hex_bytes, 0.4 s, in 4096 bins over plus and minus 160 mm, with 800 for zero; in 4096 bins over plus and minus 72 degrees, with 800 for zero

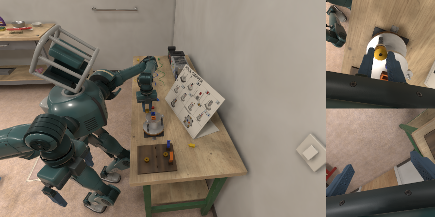R -231 488 237, 0 100 0, 29 0 96, 110. L -74 681 768, -1 100 0, 97 1 24, 25. Base. Camera 820, 2 66 75, 100 -3 0

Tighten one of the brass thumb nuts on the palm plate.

8008008008008008000007FA7FF7E08038007FEA34800800800
